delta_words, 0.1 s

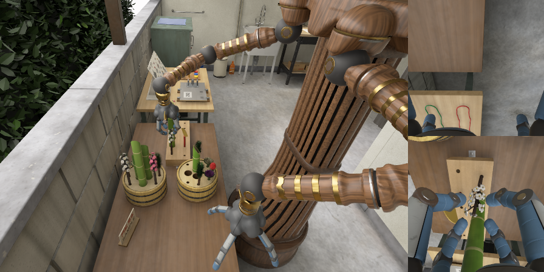R -157 754 1019, 9 99 11, -76 0 65, 53, tips 0 -36 179, 36 1 178, 0 36 179, -36 0 179. L 165 777 410, 0 100 1, 65 0 76, 195, tips 0 136 159, 138 0 162, 0 -138 162, -138 0 162. Base. Camera 1004, 3 62 79, 100 -5 0

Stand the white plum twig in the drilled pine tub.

R right 1 down 13 near 1 tipaway 0 open 1t500500500i501500500m500500500r501500500 L right 0t500500500i500500500m500500500r500500500 B500500500
